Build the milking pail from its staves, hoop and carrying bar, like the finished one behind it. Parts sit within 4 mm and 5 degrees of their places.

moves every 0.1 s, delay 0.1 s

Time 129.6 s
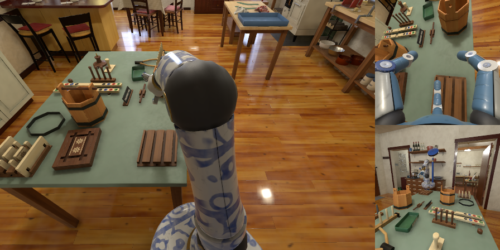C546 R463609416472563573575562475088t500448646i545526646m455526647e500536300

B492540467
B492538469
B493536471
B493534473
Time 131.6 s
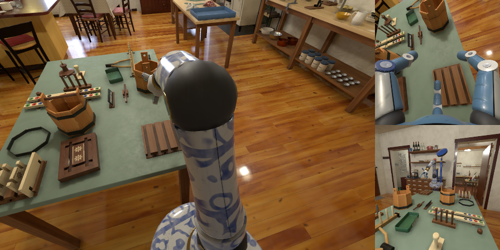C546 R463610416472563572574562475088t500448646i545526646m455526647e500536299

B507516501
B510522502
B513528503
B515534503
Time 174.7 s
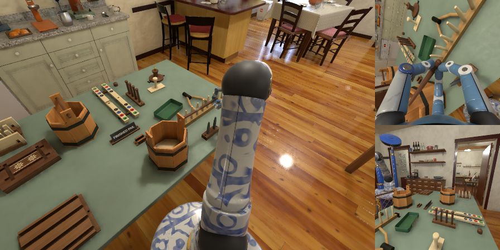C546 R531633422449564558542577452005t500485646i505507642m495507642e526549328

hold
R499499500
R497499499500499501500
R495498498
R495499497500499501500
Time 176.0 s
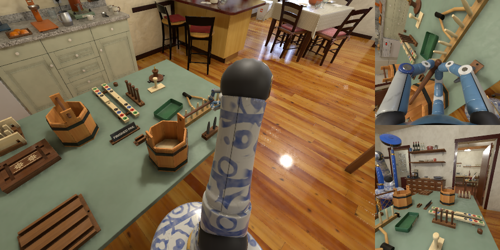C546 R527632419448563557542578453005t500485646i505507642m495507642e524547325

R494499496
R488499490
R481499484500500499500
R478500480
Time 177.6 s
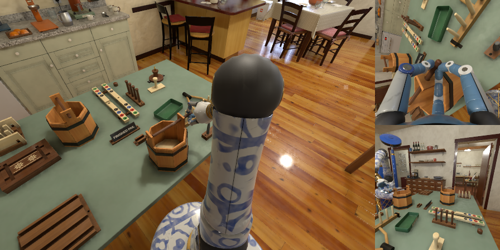C546 R500632396448564557542577452005t500485646i505507642m495507642e517536304

hold
R499500498
R497500497500501501500
R496500496
R496500496
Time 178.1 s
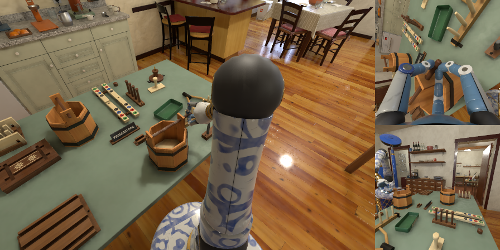C546 R500632396448563557542577452005t500485646i505507642m495507642e517536304

R496499497
R497499498
R499500499
hold
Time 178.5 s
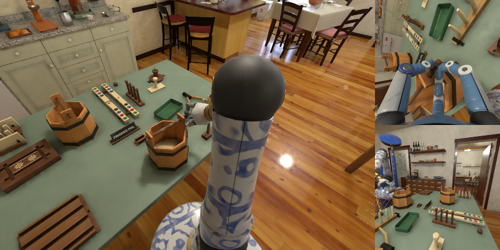C546 R498632394448563558541577452005t500485646i505507642m495507642e516535302

hold
Rt500512493i495494499m510493493
Rt500488498i504499504m490506502
Rt500490496i504499504
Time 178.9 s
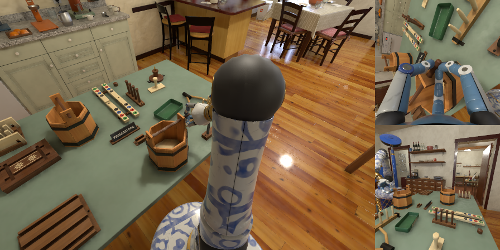C546 R498632394448563558541577452009t500483645i507507644m494507642e516535302

Rt500490496i504498503m494503501
Rt500488500i505498503m499501501
Rt500494503i503499502m503498501
Rt500498504i502499501m504497500
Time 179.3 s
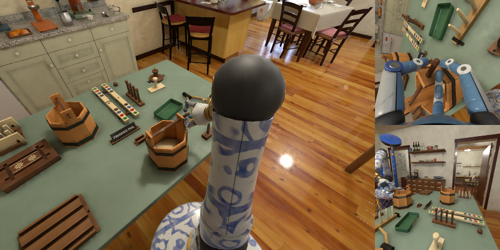C546 R498632394448563558541577452024t500468643i512506648m489511644e516535303

Ri499499499m502498499
Ri497499498
Ri495499497
Ri495500496
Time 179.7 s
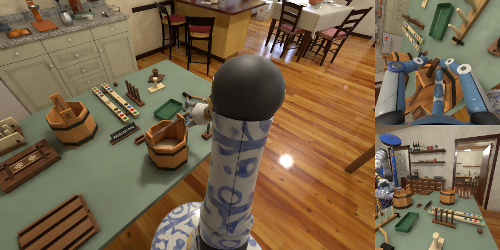C546 R498632394448563558541577452020t500470646i510506647m491509643e516535303

Ri495499496
Ri498499498
R501501499i502499501
R503502499i506499504
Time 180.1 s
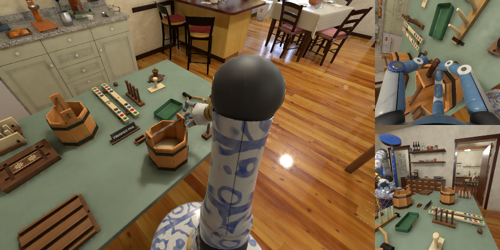C546 R498633394448563558541577452018t500470646i507506644m491509643e516535303

R506502503i506498504
R510501508i503500502
R512500510i499501500
R512501509m499500501
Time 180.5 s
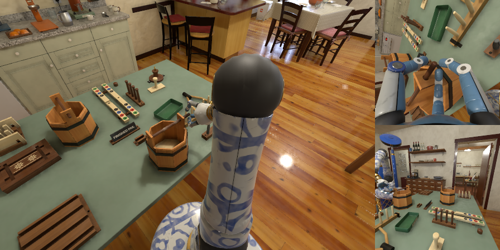C546 R502633397448563557541577452021t500470646i512505647m491509643e517536305

R510506503t500499500m499498502
R508512496m499498503
R504511494t500498500
R500505495m500499502
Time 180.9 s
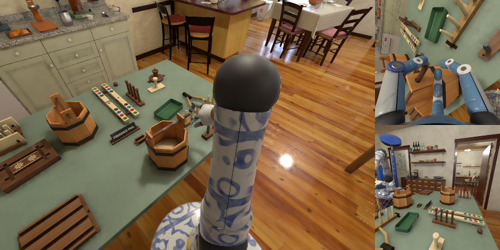C546 R505637396448563558541578452022t500469646i511506647m489507646e518538309

R496502495
R493501494
R492500493
R492500493
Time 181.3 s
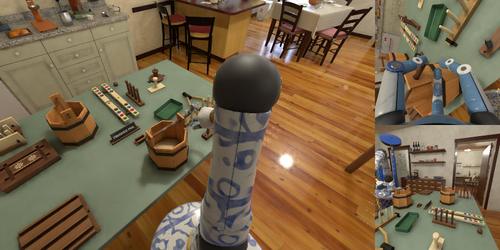C546 R503637394448563558541578452022t500468646i511506647m489507647e518537307

R493499494
R494500495m500499500
R495500495
R497500497
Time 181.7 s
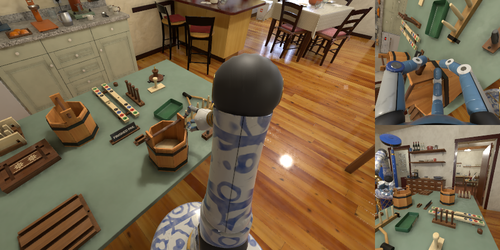C546 R500637392448563558541577452022t500468646i511506647m489506647e517536305

R498499499
hold
R500500500
hold
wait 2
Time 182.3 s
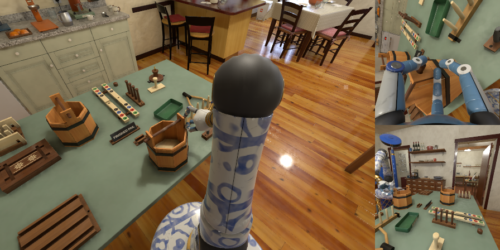C546 R500637391448563558541577452022t500468646i511506647m489506647e517536305

R507496505t500504501i513508500m486508500
R514491510t500499501i518511500m482511500
R519480507t500492501i521512500m479513500
R520469498t500486500i519511500m481511500
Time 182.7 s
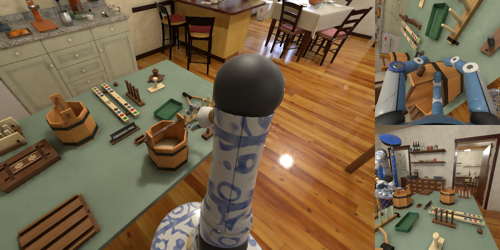C546 R505633394448563557541577452046t500467647i526515647m474515647e518536303

R518464482t500483500i518510500m482510500
R514464468t500482499i517510499m483510499
R509468458t500482499i517510499m483510499
R505474453t500482500i517509500m484509500
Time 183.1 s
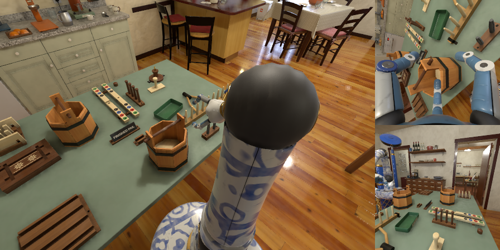C546 R511618382448563558541578452093t500445647i546527647m453527647e519531284

R502481458t500482500i516509500m484509500
R500487468t500484500i516509499m484509500
R500494483t500485499i516509498m484509498
R500498494t500483496i516509495m484509495
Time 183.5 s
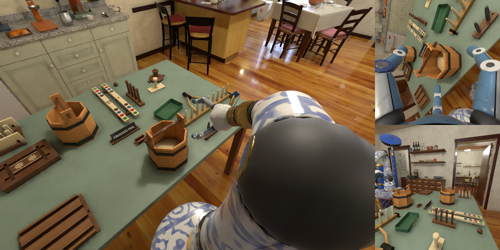C546 R512612368449563558541578452138t500423647i567538647m433539647e519531267

Rt500482493i515509492m485509492
R499500500t500483490i515509489m484509489
Rt500483487i517510488m483510488
Rt500483487i515509489m485509489
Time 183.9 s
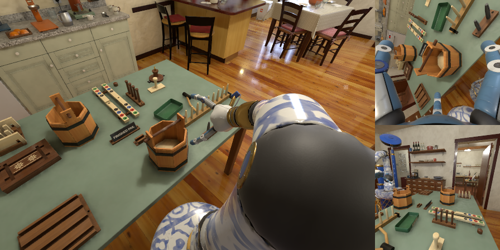C546 R512612368448563558541577452142t500404638i583548638m417548638e518531266

Rt500490490
Rt500495495
hold
Rt500499499
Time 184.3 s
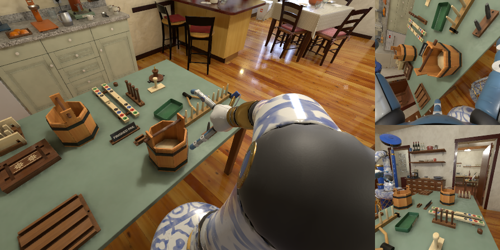C546 R512612368448563558541577452142t500392627i595555629m405555629e518532266

hold
hold
hold
hold
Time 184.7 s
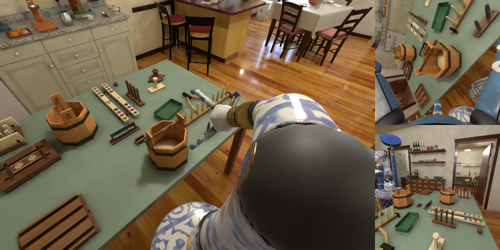C546 R512612368448563558541577452142t500392627i595555629m405555629e518532267

hold
hold
hold
hold
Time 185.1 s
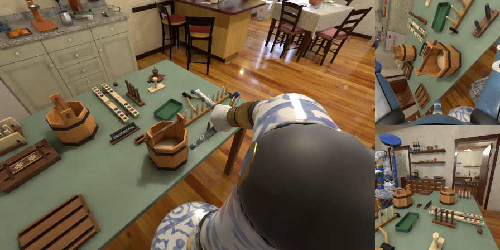C546 R512612368448563558541577452142t500392627i595555629m405555629e518532267

done
